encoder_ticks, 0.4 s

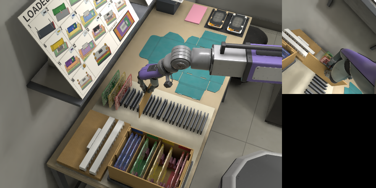R joints -34 89 86 -10 -53 16, 623 369 205, 1 0 -100, 93 35 1, 0, tips 15 41 121, 23 54 121, 6 54 122, -8 28 65, -17 31 56. Torso joints 673. Base. Camera 90 1018 1205, 42 -48 -77, -76 -65 0
1666,3064,86,1935,1448,2232,0,15,41,121,23,54,121,6,54,122,-8,28,65,-17,31,56,673,0,0,2048

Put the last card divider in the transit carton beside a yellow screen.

1559,3090,49,1875,1395,2344,0,17,51,117,23,49,119,6,49,120,-8,28,63,-16,31,57,672,0,0,2048
